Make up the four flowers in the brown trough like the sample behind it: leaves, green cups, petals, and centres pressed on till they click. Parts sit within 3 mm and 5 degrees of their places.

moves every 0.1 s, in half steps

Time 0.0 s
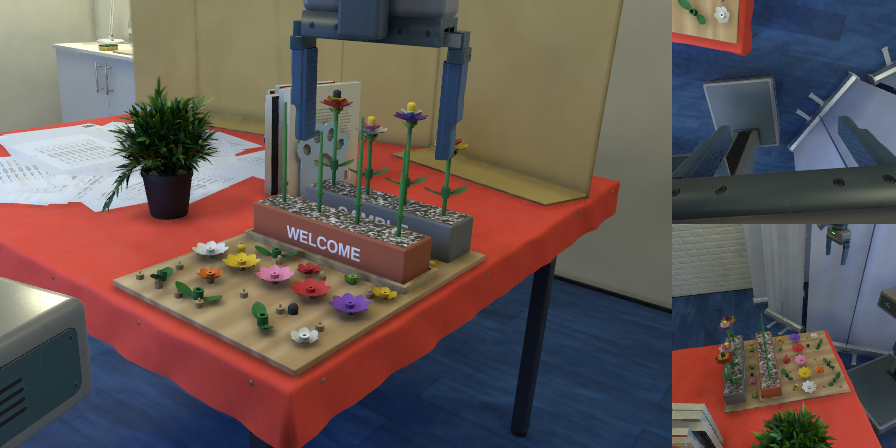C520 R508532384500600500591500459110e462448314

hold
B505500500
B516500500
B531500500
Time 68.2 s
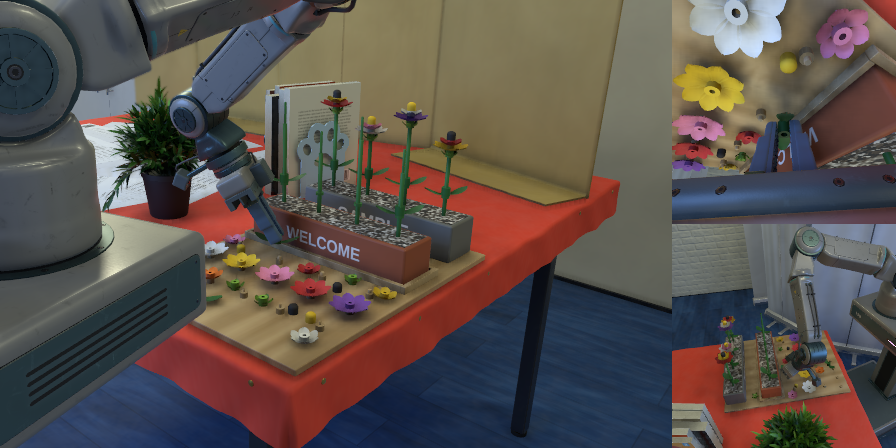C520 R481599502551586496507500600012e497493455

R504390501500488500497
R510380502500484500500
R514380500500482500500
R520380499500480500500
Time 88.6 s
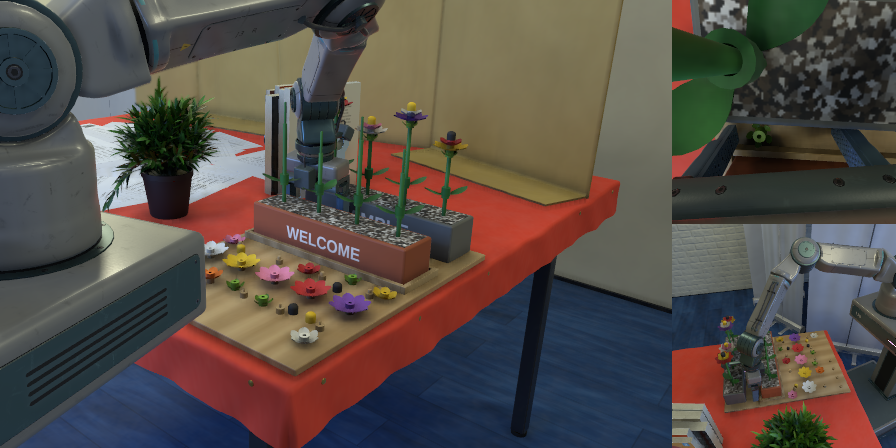C520 R496606535503600509585503448096e500502456

R500498498500500500486
hold
hold
R500500500500500500486
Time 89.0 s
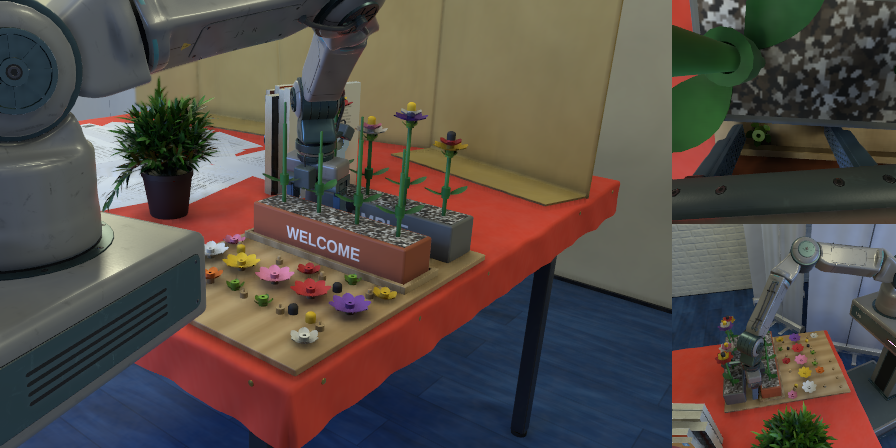C520 R496606535503600509585503447082e500501455

hold
R500500500500500500486
hold
R500500500500500500486
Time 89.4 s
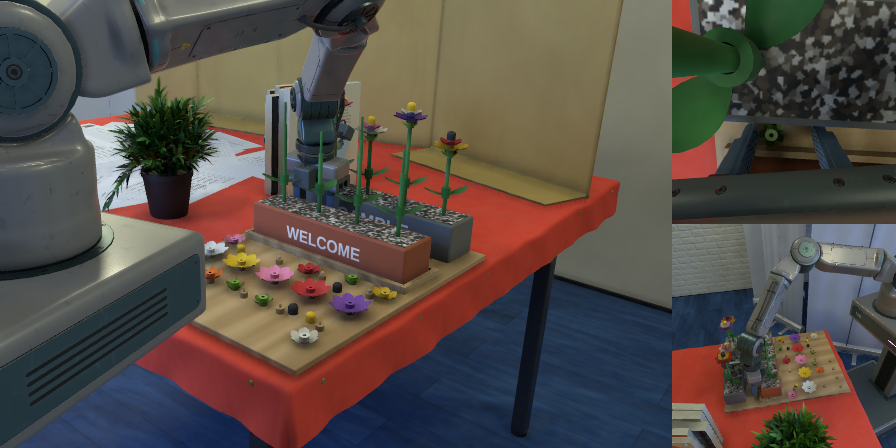C520 R496606535503600509585503447054e500501455

hold
R500500500500500500483
hold
hold
hold
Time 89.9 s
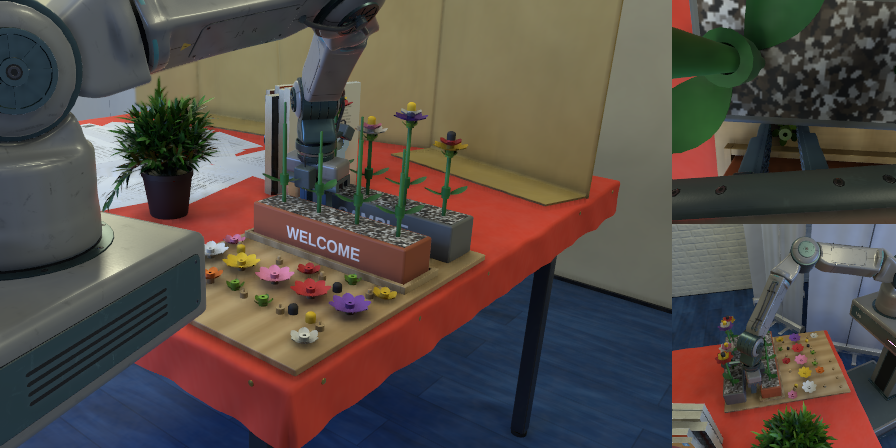C520 R496606535503600509585503447025e500501455

R498476498500502500500
R499452494500504500500
R500434488500508500500
R501426482500514500500
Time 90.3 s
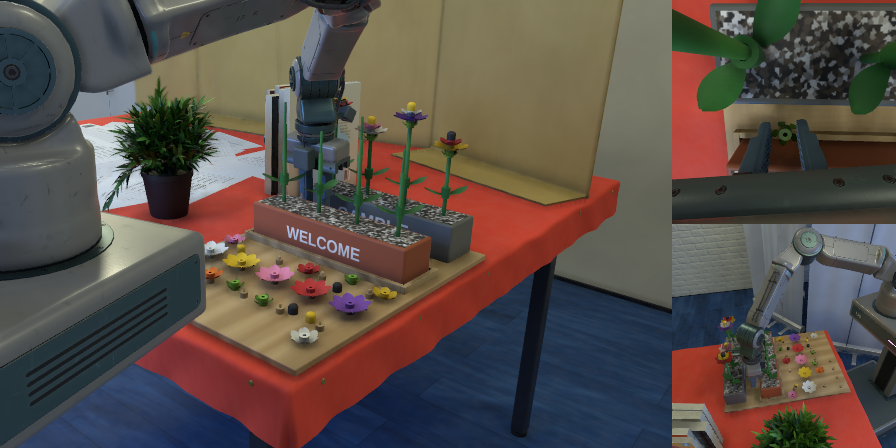C520 R496597534503600509583503445025e500495453

R501414478500520500500
R502404474500524500500e506442460
R503394470500528500500e505438454
R503388468500532500500
